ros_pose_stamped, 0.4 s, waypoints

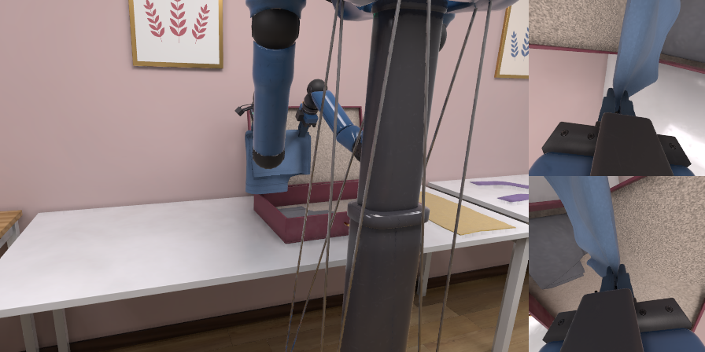R 605 -104 375, 58 -1 -81, 81 0 58, 8. L 607 101 375, 58 -1 -81, -81 1 -58, 12. Base. Camera -759 518 566, 92 -31 -25, -32 -95 2
right_pose: {position: {x: 0.6048, y: -0.1044, z: 0.3752}, orientation: {x: 0.675, y: 0.672, z: 0.213, w: 0.218}}
right_gripper: {position: 0.0081}
left_pose: {position: {x: 0.6068, y: 0.1010, z: 0.3754}, orientation: {x: -0.670, y: 0.677, z: -0.216, w: 0.214}}
left_gripper: {position: 0.0115}
base: {forward: 0.0000, left: 0.0000, turn_left: 0.000}

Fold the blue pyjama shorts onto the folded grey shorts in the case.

right_pose: {position: {x: 0.6042, y: -0.1033, z: 0.3761}, orientation: {x: 0.674, y: 0.672, z: 0.214, w: 0.220}}
right_gripper: {position: 0.0057}
left_pose: {position: {x: 0.6061, y: 0.1022, z: 0.3760}, orientation: {x: -0.670, y: 0.677, z: -0.217, w: 0.214}}
left_gripper: {position: 0.0061}
base: {forward: -0.0015, left: -0.0779, turn_left: 0.000}
